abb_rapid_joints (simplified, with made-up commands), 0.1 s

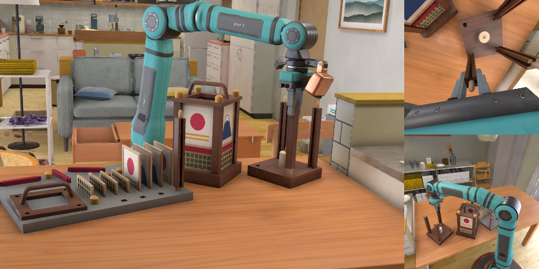R joints -23 3 93 0 83 6, 642 249 237, 1 0 -100, -31 95 0, 22. Camera 1846 -696 519, -86 45 -24, 46 89 3
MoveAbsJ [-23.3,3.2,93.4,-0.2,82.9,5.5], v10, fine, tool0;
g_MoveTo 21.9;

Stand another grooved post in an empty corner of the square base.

MoveAbsJ [-23.2,3.3,94.1,-0.2,82.2,5.5], v40, fine, tool0;
g_MoveTo 0.0;
